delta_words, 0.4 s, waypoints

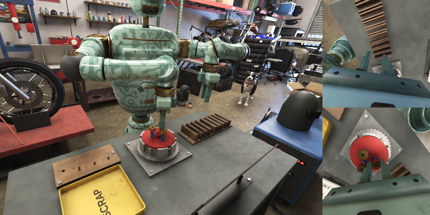R 24 326 538, 0 100 0, 1 0 100, 24. L 216 263 678, 0 100 1, 10 1 -99, 34. Base. Camera 1304, 3 43 90, 100 -6 0

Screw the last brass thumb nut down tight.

R right 1 ccw 11 tipright 1 open 15 L right 0 B500500500
